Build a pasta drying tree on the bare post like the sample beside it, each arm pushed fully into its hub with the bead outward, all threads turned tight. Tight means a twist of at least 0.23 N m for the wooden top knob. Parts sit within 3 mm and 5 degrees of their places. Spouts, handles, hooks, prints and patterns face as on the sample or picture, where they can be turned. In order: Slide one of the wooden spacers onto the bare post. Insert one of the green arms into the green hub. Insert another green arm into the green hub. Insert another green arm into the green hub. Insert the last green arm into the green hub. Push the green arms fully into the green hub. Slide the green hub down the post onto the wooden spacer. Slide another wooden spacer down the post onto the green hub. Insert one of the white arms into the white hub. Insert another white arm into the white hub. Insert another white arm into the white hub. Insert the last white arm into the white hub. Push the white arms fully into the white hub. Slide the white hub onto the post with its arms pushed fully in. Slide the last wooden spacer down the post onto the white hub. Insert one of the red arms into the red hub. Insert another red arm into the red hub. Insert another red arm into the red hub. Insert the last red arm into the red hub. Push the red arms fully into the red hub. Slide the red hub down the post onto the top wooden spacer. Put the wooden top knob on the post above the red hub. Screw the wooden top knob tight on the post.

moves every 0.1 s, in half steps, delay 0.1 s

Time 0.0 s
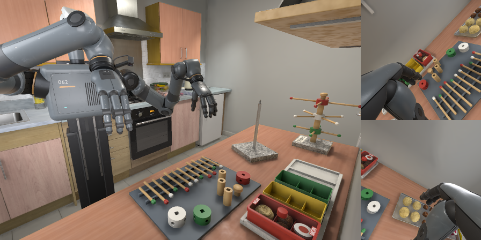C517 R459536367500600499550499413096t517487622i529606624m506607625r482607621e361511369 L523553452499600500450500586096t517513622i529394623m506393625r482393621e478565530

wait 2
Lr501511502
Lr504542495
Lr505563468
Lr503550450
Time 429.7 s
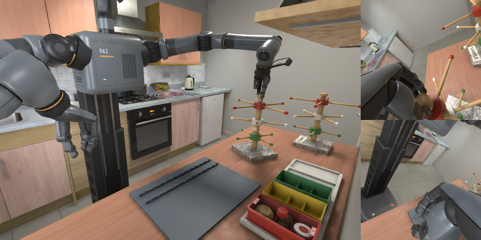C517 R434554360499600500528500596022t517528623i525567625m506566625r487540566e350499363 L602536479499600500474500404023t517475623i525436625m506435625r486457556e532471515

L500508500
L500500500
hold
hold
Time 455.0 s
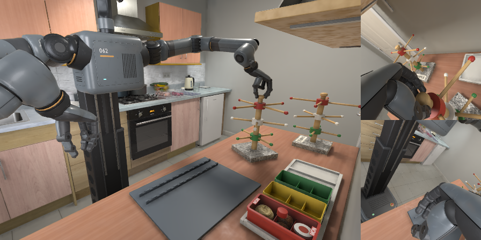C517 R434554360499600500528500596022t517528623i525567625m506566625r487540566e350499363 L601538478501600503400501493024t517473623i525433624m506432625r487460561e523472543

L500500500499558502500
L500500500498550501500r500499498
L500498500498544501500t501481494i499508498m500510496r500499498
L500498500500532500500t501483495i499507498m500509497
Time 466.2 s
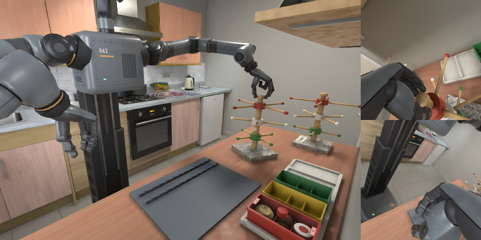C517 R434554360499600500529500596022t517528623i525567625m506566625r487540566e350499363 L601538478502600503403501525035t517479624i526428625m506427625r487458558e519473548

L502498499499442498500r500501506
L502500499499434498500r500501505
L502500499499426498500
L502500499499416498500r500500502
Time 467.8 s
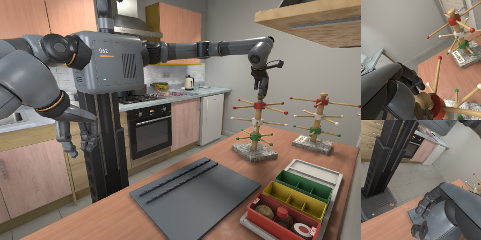C517 R434554360499600500528500596022t517528623i525567625m506566625r487540566e350499363 L601538478502600503449504414039t517481624i526425625m506425625r487460566e532482524

Lt499495499i500505500m500506499
L500498500t499495499i500505500m500506499
Lt500496500i500505500m500503500
L500498500500504500500t500501500i500505500m500500499
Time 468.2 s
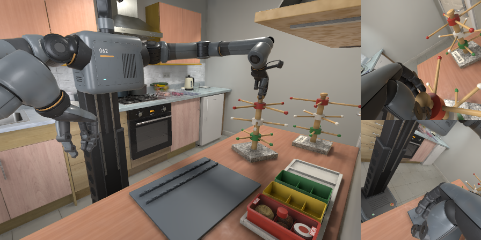C517 R434554360499600500528500596022t517528623i525567625m506566625r487540566e350499363 L601538478502600503448504414028t517476623i526431625m506431625r487460566e532482524

L499500498500518500500t501493498i500503499m500504498
L499500498500534500500t501484496i499507498m500508497r500500497
L498500499501562502500m500508498
L498500501501584504500t501485496i499508498m500509498r500500497
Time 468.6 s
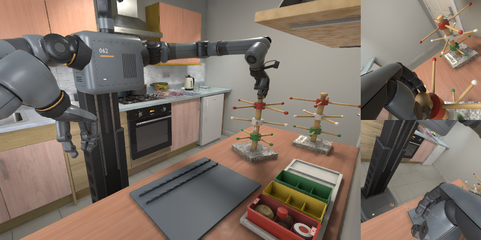C517 R434554360499600500528500596022t517528623i525567625m506566625r487540566e350499363 L601538478502600503433504426025t517474623i525432625m506432624r487460565e531481528

L498500501501592504500t502484496m500509497r500500497
L498500499501588502500t502481495i499509498m500510497r500500497
L498500499501580502500t502479494i499510497m500511496r500500497
L498500499501572502500t502478493i499511497m500512496r500500497
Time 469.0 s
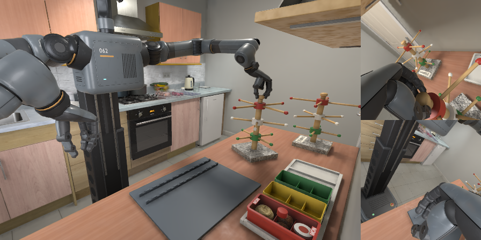C517 R434554360499600500528500596022t517528623i525567625m506566625r487540566e350499363 L601538478502600504401502489024t517473623i525433625m506432624r487460560e523475544

L498500499501564502500
L498500499501558502500t501481495i499509498m500510497r500499498
L499500498501552502500t502480494i499510497m500511496
L499500498501544502500t501485496i499507498m500508497r500499499
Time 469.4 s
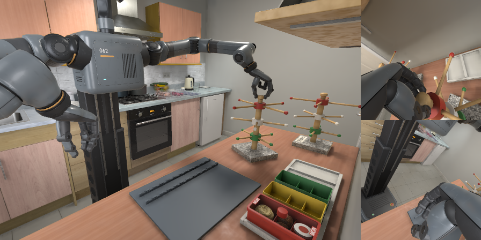C517 R434554360499600500528500596022t517528623i525567625m506566625r487540566e350499363 L601538478502600504406501533024t517474623i525433624m506432625r487459558e519473549

L499500498500532500500r500499499
L499500498500522500500r500499499
Lr500499499
hold
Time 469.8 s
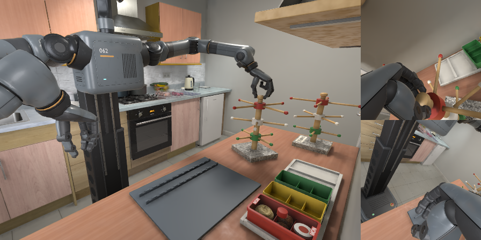C517 R434554360499600500528500596022t517528623i525567625m506566625r487540566e350499363 L601538478502600504413500549025t517474623i525433624m506433624r486458557e518474550

Lt501482495i499508498m500509497
Lt502480494i499509498m500510497
Lt501484495i499507498m500508497
Lt500495499i500502499m500503499
L499500498500498500500t500501500i500499500m500499500
L499500498500496500500t500501500i500498500m500498500
L499500498500492500500t500501500i500498500m500498500
L499500498500482500500t500502500i500497500m500498500
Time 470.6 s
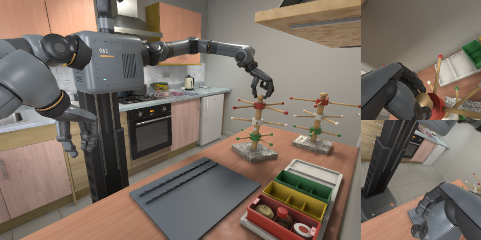C517 R434554360499600500529500596022t517528623i525567625m506566625r487540566e350499363 L601538478503600504412500548028t517477624i525432624m506431625r486457556e518474550

L500500500500472500500t501505500i501494500m500495500r500501502
L500500500500462500500t500506500i501494500m500494500r500501505
L500500500500452500500i500495500r500502506
L500500500499444498500t500502500r500502506
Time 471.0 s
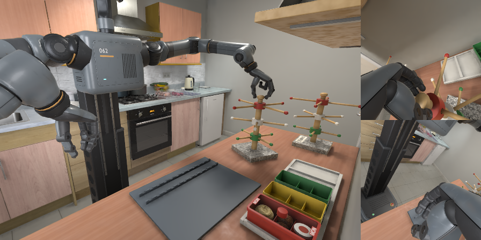C517 R434554360499600500529500596022t517528623i525567625m506566625r487540566e350499363 L601538477502600504404501529038t517481624i526427624m506426625r487458559e519474549

L502500501499438496500r500501505
L502500499499430498500
L502500499499422498500r500500502
L502500499499414498500
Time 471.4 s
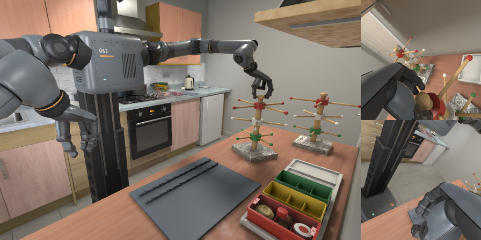C517 R434554360499600500528500596022t517528623i525567625m506566625r487540566e350499363 L601538478502600503403502477042t517483624i526424624m506424625r487460566e525477541

L502500499499408498500r500500501
L500500500499414498500
L500500500501426498500
L501500502501446498500
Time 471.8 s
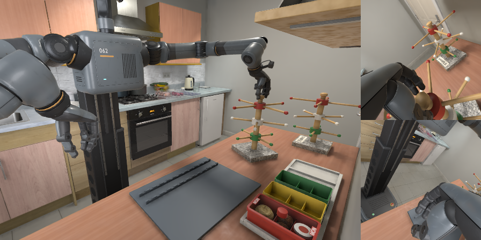C517 R434554360499600500528500596022t517528623i525567625m506566625r487540566e350499363 L601538478502600503431503428042t517483624i526424624m506424625r487460567e530481530

L499502502500466500500
L499500502500484500500
hold
hold
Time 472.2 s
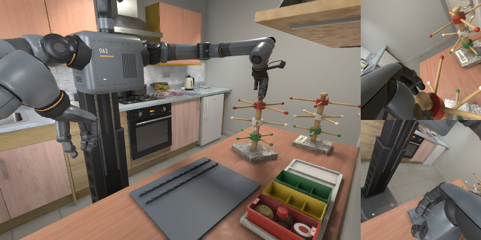C517 R434554360499600500528500596022t517528623i525567625m506566625r487540566e350499363 L601538478502600504455504411042t517483624i526424624m506424625r487460567e532483523

hold
Lt500497500i500502500m500503500
L500500500500502500500t500495500i500504500m500505500
Lt500495500m500505500
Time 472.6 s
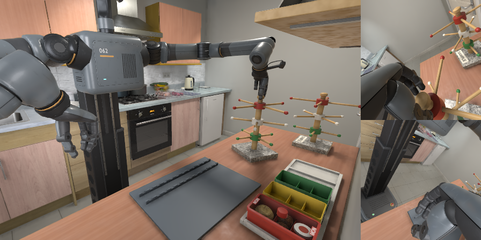C517 R434554360499600500528500596022t517528623i525567625m506566625r487540566e350499363 L601538478502600504454504411038t517481624i526426624m506427625r487460567e532483523

Lt500496500i500504500m500505500
Lt500496500i500504500m500505500
Lt500496500m500505500
L499498498500504500500t500496500i500504500m500501500
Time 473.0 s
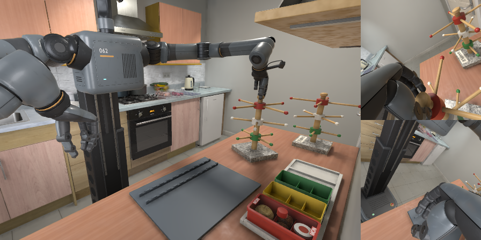C517 R434554360499600500528500596022t517528623i525567625m506566625r487540566e350499363 L601538478502600504454504411028t517476624i526431624m506432625r487460567e532483523

L499500498500518500500t500501500m500499500
L499500498501536502500t500499499i500499500m500502499
L498500501501564502500t500490498i500503499m500507498r500500499
L498500499501588504500t501481495i499507498m500511496r500500497
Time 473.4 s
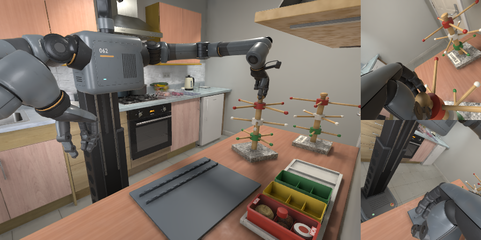C517 R434554360499600500528500596022t517528623i525567625m506566625r487540566e350499363 L601538478502600504431504428027t517475623i525431624m506431625r487460567e530481530

L496498499501596504500t502478494i499509498m500512496
L498500501501594504500t502477493i499510498m500513496r500500497
L498500501501586502500r500500497
L498500499501576502500r500500497
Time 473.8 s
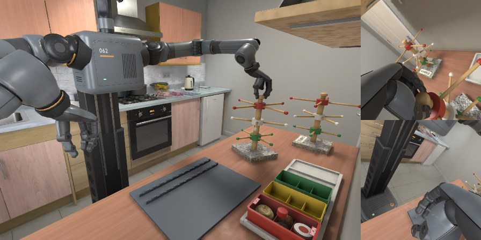C517 R434554360499600500528500596022t517528623i525567625m506566625r487540566e350499363 L601538478502600504402503481024t517473623i525433624m506432625r487460563e525477541

L498500499501566502500r500500497
L499500498499558502500
L499500498499552502500r500499497
L499498498501546502500
